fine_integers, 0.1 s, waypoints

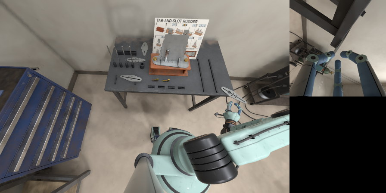R 289 -467 769, 91 -41 -9, 9 -1 100, 19, tips 0 -17 146, 15 8 147, -15 9 147. Base. Camera 29 213 1500, 37 2 -93, 5 -100 0
28879,-46690,76918,14445,9591,8406,1867,0,-1739,14646,1467,839,14665,-1526,899,14674,0,0,0

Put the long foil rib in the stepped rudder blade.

30430,-47173,76725,13718,9239,9147,1901,0,-1774,14700,1513,911,14682,-1523,851,14648,53,-22,1
